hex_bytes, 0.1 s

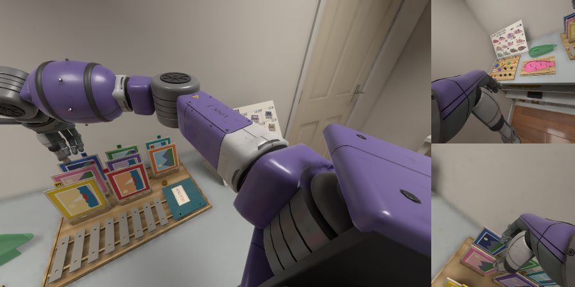R -435 252 364, -1 100 1, -53 -1 85, 35, tips 15 21 124, 21 71 126, 4 71 125, -12 71 122. L -330 102 -356, 0 100 0, 91 0 -42, 96, tips 15 12 123, 21 -106 124, 4 -106 125, -13 -107 122. Base. Head -65 30. Camera 464, 0 50 87, 100 0 0

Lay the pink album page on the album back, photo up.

7FC8057FF800800800B3E8007DE8018007E68008007EC8018007EE800800800800800800800000800800800800800800800800800800800800800800800800800
